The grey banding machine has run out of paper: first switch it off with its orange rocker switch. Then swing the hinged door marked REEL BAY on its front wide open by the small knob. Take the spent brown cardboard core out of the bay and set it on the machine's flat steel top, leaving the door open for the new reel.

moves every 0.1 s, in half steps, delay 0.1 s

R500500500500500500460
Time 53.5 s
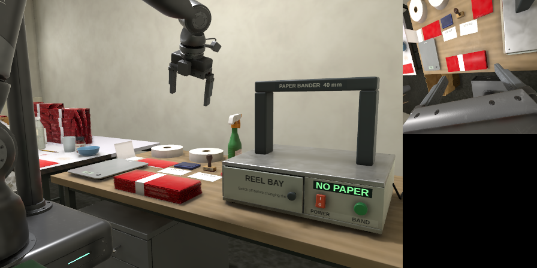C508 R491505478491590544583531454110e419420397

R505504495500500498460
R514510489498502492460
R531524472496506484500
R549540456493510477500
R563550442491512471460
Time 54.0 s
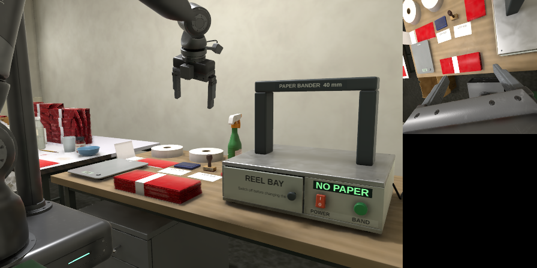C508 R497510472502591541584521450095e419420395

R567556435491510469460
R568558431491510469460
R568560429489510472460
R566560429490510474460
R566558429490508476460
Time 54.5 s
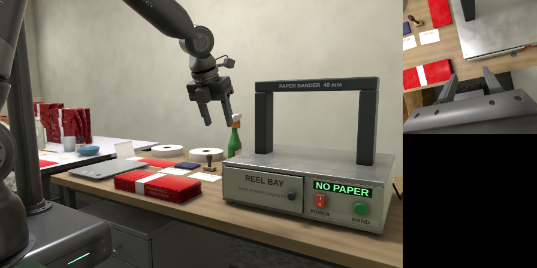C508 R515526454530590531581494441050e421421396

R563558428491508478460
R562558430494506481460
R562560432496504484500
R564558432499504486500
R560554439502502489500e571520478
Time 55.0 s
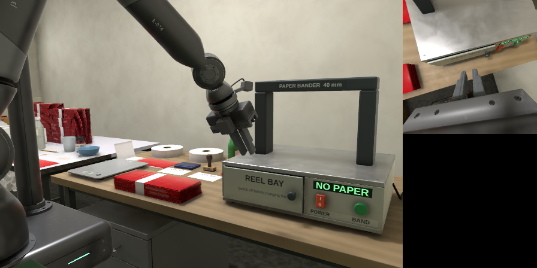C508 R532542435546585525575477438005e434425397

R556550448504500493500e573522463
R551546455505498495500e577524443
R548540460509496496500e576526427
R548534468512496499500e572530420
R549532470514496499500e569536418
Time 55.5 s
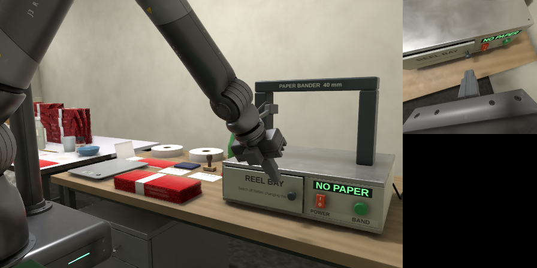C508 R546554423549582531575478438000e454432381

R559536470520494499500e575550407
R571540469529492501500e584566403
R573538471533492503500e578572418
R567534478531492503500e567568442
R551524488525494502500
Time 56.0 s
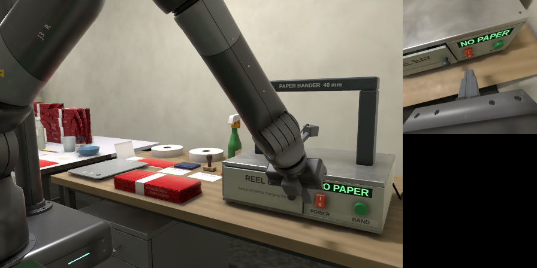C508 R563564415545572553579495439000e474448360

R529514493516496500500
R514504499508498500500
hold
hold
hold
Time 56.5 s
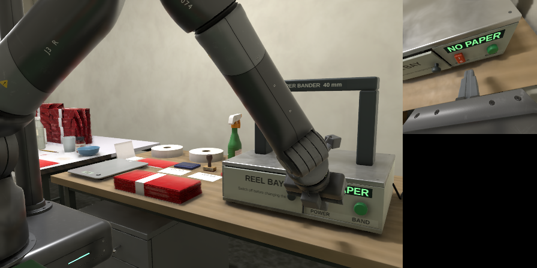C508 R567566415544568559581500441000e478453357

R500504508
R498510519
R497518531500498500500
R497520540
R502516536
R505512523
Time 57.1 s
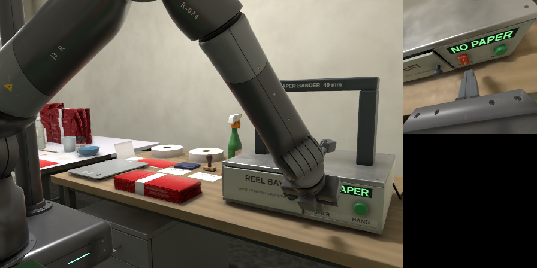C508 R567570422543568560581500441000e481456359

R508508517
R507508513
R507508513
R509506512
R509504512
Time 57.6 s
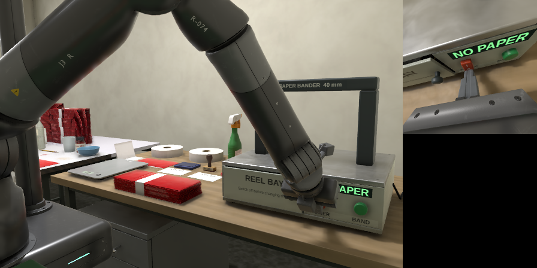C508 R569573425543568559581500441000e484459360

R507504511500500500540
R499500504500498500540
R490494492502498500540
R476488475502500500540
R463482463500500500538
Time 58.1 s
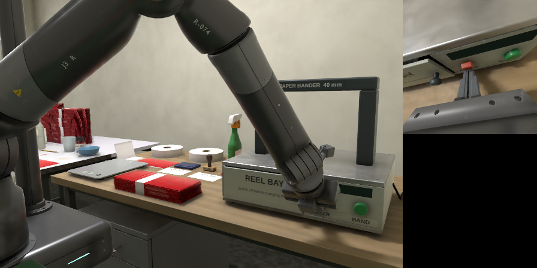C508 R568573424542568559581500442010e483458359

R465480473
R476484483500500500500
R488492493
R495496497
hold
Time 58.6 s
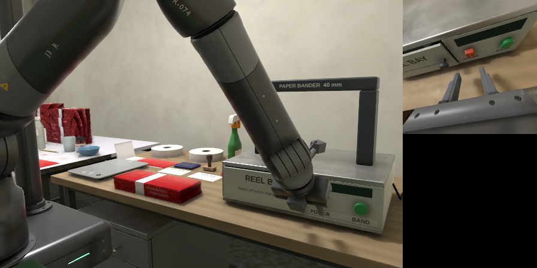C508 R562569419543568559581500442043e478453355

hold
hold
R496494507496500499500
R487486515492500500500
R473476527486500501500
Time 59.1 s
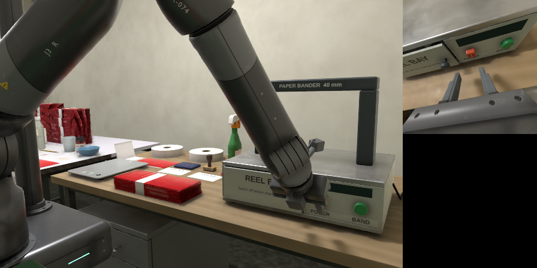C508 R560568421543570557581498442043e477451357

R463470535480502501500
R463474543475502500500
R471486544476502502500
R488504538480502501500
R505522530488500501469
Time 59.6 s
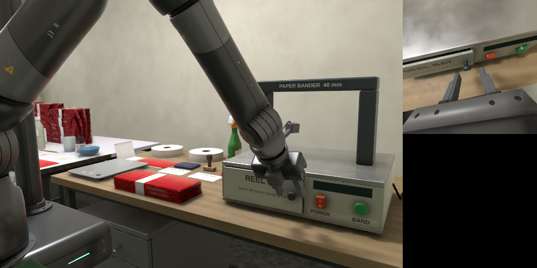C508 R553563431543580542580487442043e468441378

R512530518492500502500
R511524512
R506512507498500499500
hold
hold
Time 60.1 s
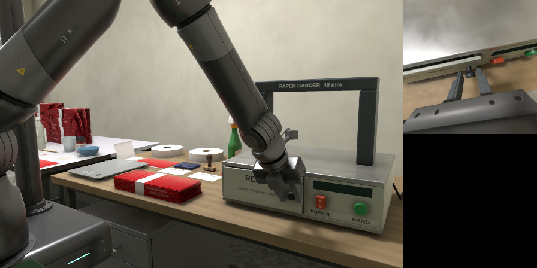C508 R556568434543582539580485442023e471445383

hold
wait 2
R493500496500504502500
R487500489500508502500
R477500479499516502500
R464500469499524502500
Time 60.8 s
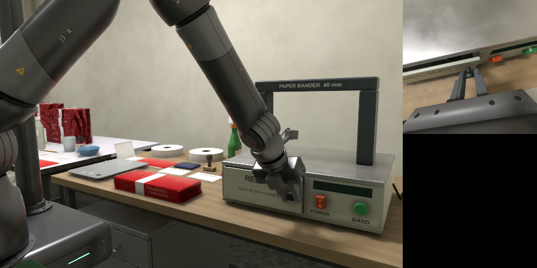C508 R554568433545582536578485439021e470443380

R453500464499530502500e497496417
R443500460499534504500e487492435
R440500463500536502500e483488455
R437500465502536500500
R434500470503534497500
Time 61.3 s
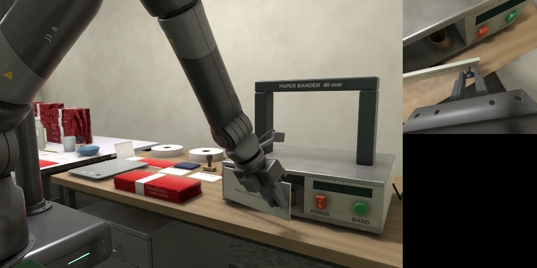C508 R541568422553582520554485418021e468442363

R433498475505534495500
R431498479505534495500
R430498483503536495500
R429498488501536496500
R430498491501536496500
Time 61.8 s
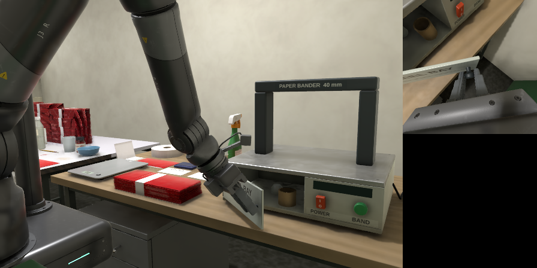C508 R523568416561579502523485404021e465439363

R430498498501536498500
R429498502500536498500
R428498506500536500500
R428498510500538500500
R430498516500538500500
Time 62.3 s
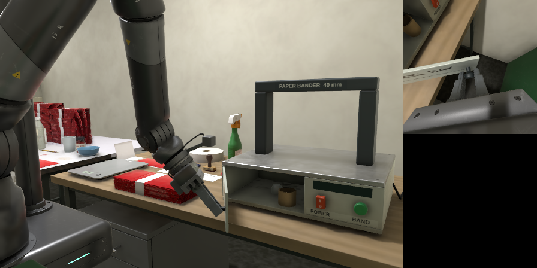C508 R504568417561577481488486402021e465439374

R433498520500538500500
R434498525500536500500
R435498529498536500500e516520552
R438498533498536500500e518524551
R441498536500536500500
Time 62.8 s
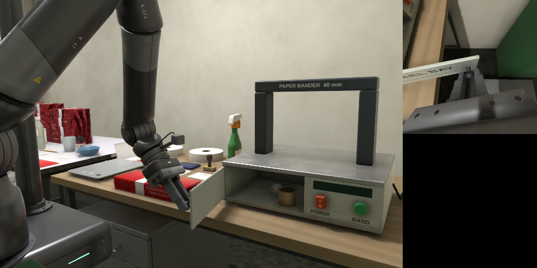C508 R487568424550577461454485412021e469444389

R444498542500538500500
R446498543500536500500
R454498541500532502500
R463498535500528502524e510522533
R473498525500520500500
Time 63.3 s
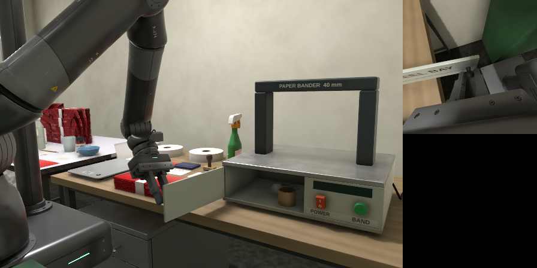C508 R474568435535577447428485432021e472450402

R483498514500512500500
R492500508
hold
hold
hold
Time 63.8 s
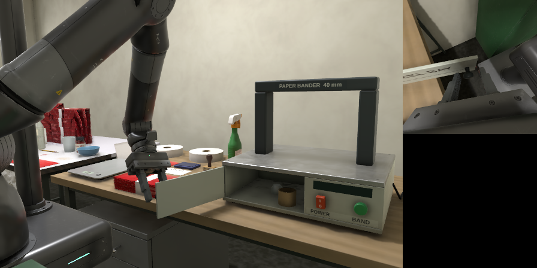C508 R471568438531577444423485437045e472451404

hold
hold
R497486507
R495470515501498498500
R500448527504490491500
R510430533507482484500e454454488
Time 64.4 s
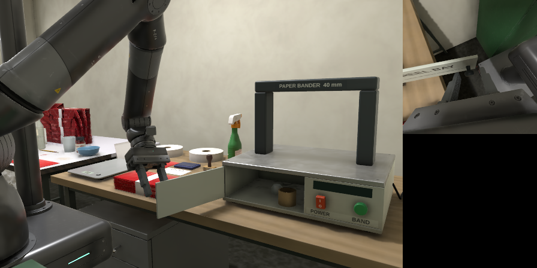C508 R470562441535577446425489435045e468447404

R536424531508476482500e455452475
R565434522506470480500e461458466
R588456508502466483500e477470462
R600478495499466486500e493484461
R604496486495466489500
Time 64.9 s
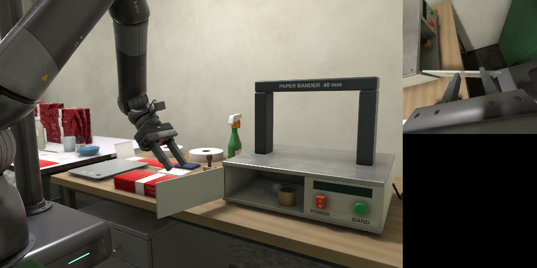C508 R488548446559571462445501417045e460438395

R599508485493464489522
R593516485491464490500
R585522485491464490500
R579524486493464489500
R573524487493464489500
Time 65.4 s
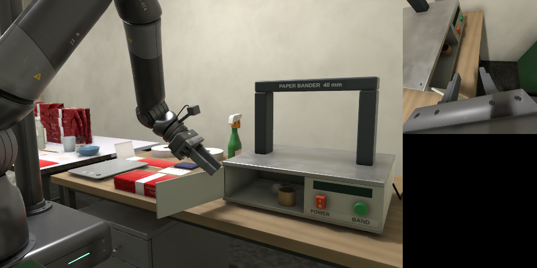C508 R513552441575563479475498403050e464439388

R568526491496464491500e530520469
R564528491498464490500
R560528492500464490500
R554528496500462490500
R549528499502462489500
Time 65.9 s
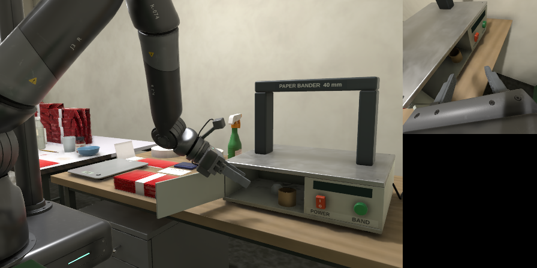C508 R530558439583555505508496400067e472445379

R543530500502464491500
R537530502504464493500
R536528504504462493500
R532528507507462494500
R528528508507462496500
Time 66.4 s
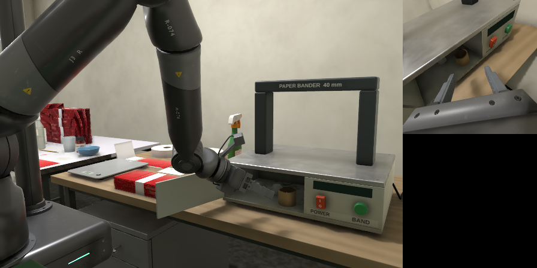C508 R540566440580548535541497409067e481455365

R523528511507464496500
R517526512507468496500
R510520508506476499500
R507512504504486499500
R503506503502494500500
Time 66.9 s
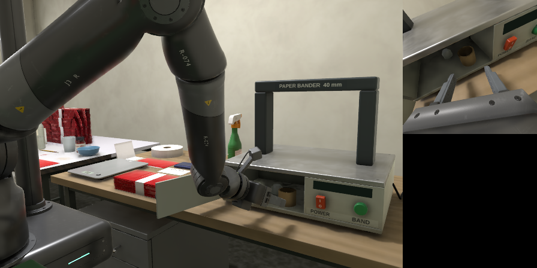C508 R544572442570544556562500422067e487466351

hold
hold
R510502510500498500500
R521504522
R534504533e515512527
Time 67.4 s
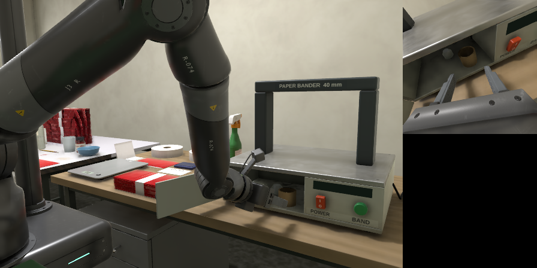C508 R547573445569544557564500423067e488469351

R542504540e516514535
R542504540e516516533
R538504532500500500474e515516527
R533502525e511512522
R523500521e508510517
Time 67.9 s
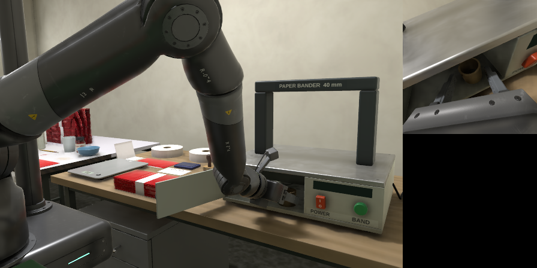C508 R558574454569544557564500423067e492472359

R513498511e504504509
Re501502504
R500500500
hold
hold
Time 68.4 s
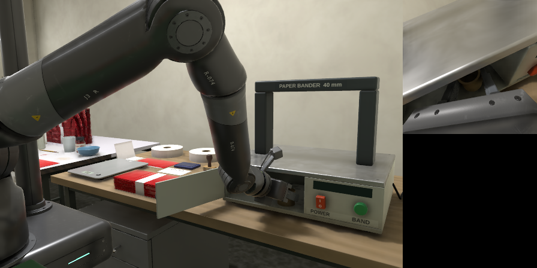C508 R559574455569544557564500423046e493473360

hold
R490494492500500500495
R477490481
R458488462
R441488448e476470460
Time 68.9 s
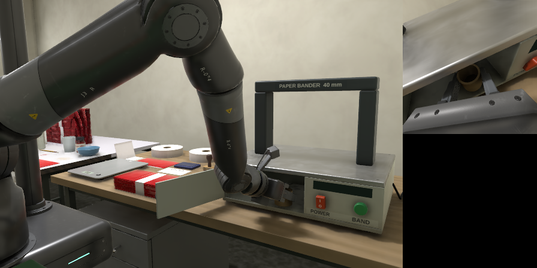C508 R554572451569544557564500423046e490470357

R432478444e465458457
R436460447e454446459
R457432463e442430472
R479410482e431418487
R497398497e426418499
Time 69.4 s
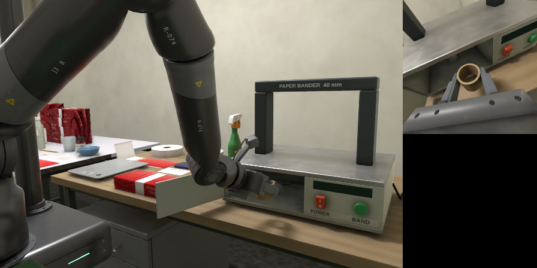C508 R541558440569544557564500423046e477454348

R508398506e428426506
R528414524e453450519
R551438542e485478532
R566468557e520506543
R574494563e542526550
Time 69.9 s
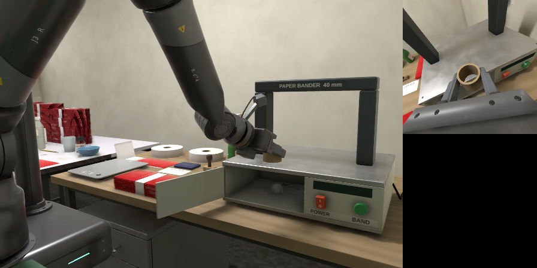C508 R550539448569544557564500423046e468444355

R574510563e551536550
R564518555e548538546
R541528536e538536530
R520534516e530530514
R507526503e519520504
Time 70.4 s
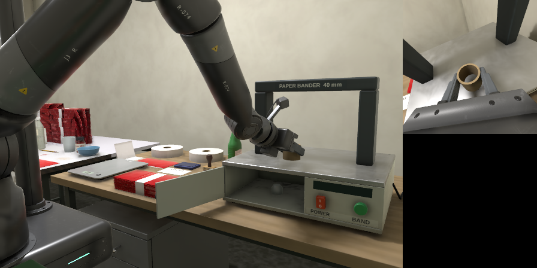C508 R564545459569544557564500423046e479453364

R500516502e510512500
Re504504501
hold
hold
R500500500
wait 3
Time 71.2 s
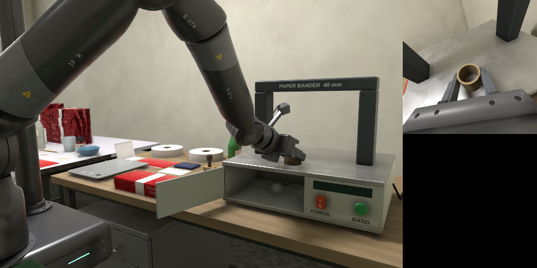C508 R565546460569544557564500423046e481454365

R500500500500500500512
hold
hold
hold
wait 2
R497498497500500500522
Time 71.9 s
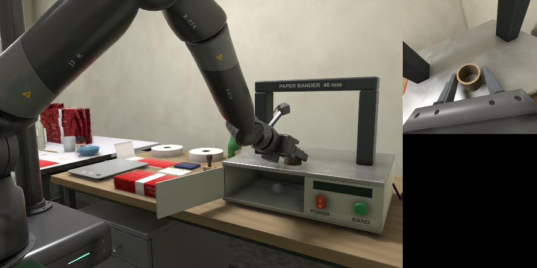C508 R565546460569544557564500423058e481454365

R490494490
R477486481
R462472470499500502500
R452458460496500507500
R446448455491500512500
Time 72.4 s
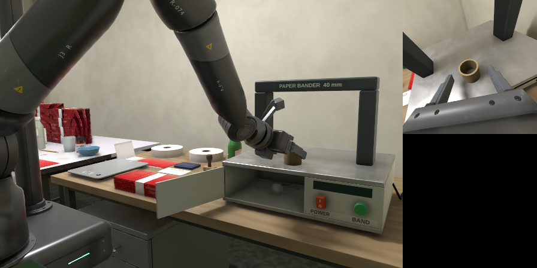C508 R557541453568546556564500423080e473446360

R448444454486500518500
R452444460482500521500
R459452466484500520500
R472466478489500515500
R484480485494500508500
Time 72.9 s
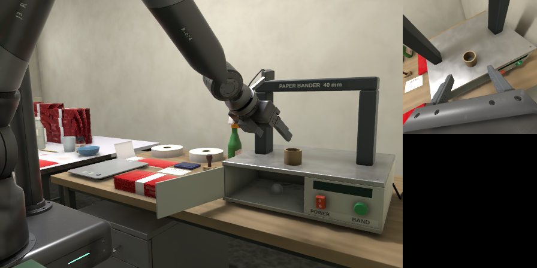C508 R545528444560563549563500423080e450429364

R492492494497500503500
R500498498
hold
hold
hold
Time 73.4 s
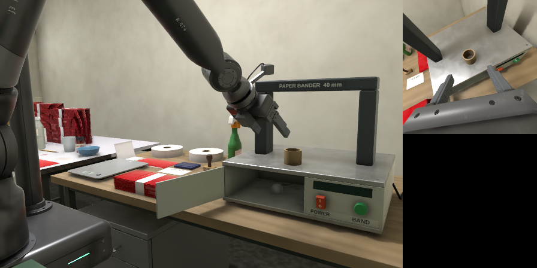C508 R544527443559565548563500423080e448428365

hold
hold
hold
hold
hold
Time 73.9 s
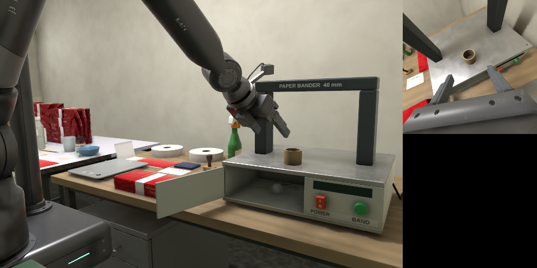C508 R544527443559565548563500423080e448428365

hold
hold
hold
hold
hold
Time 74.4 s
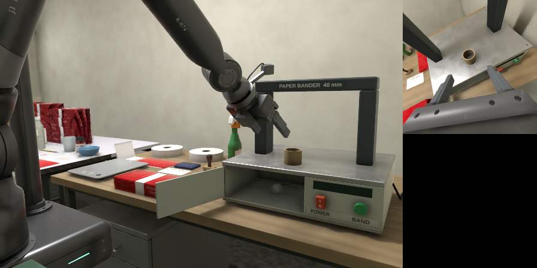C508 R544527443559565548563500423080e448428365

done
